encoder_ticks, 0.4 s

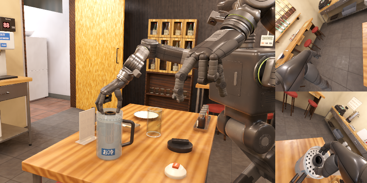R joints 108 38 -110 102 -118 60 -107, 559 -136 204, 0 1 -100, 100 4 0, 51, tips 15 14 124, 24 80 126, 6 79 125, -10 41 61, -22 40 55. L joints 102 74 -65 109 78 -92 38, 460 380 388, -1 0 -100, -99 -11 1, 96, tips 15 12 123, 23 -106 124, 6 -106 125, -10 -40 66, -21 -39 60. Torso joints 251. Base. Camera 740 802 483, -30 -93 -20, -95 30 4
3280,2478,796,3213,709,2736,836,51,15,14,124,24,80,126,6,79,125,-10,41,61,-22,40,55,3203,2885,1314,3285,2939,1003,2481,96,15,12,123,23,-106,124,6,-106,125,-10,-40,66,-21,-39,60,251,0,0,2048

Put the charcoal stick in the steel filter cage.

3318,2546,807,3209,754,2765,787,35,15,21,125,24,70,126,6,70,125,-10,41,66,-21,39,59,3204,2884,1314,3286,2938,1002,2482,96,15,12,123,23,-106,124,5,-106,125,-10,-41,66,-21,-39,61,251,0,0,2048
